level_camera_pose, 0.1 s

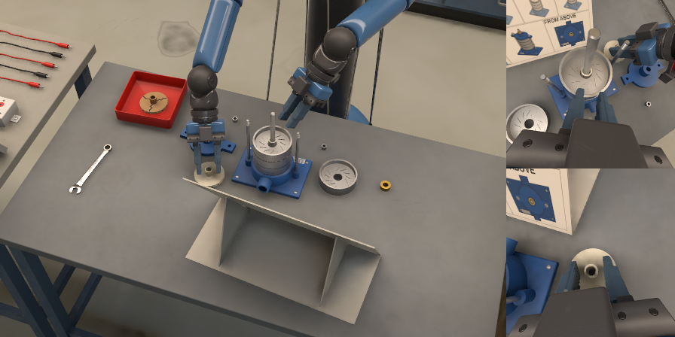R -134 1397 1081, 5 77 -64, -100 0 -7, 38. L 67 1269 1131, -53 77 -36, -58 -1 82, 21. Base. Camera 1426, -1 79 61, 100 1 0
R467849520505577436400500493038 L517817533447577464442499582021 B500500500

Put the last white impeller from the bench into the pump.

R467849520504577437400499493000 L528824531447577464443499582021
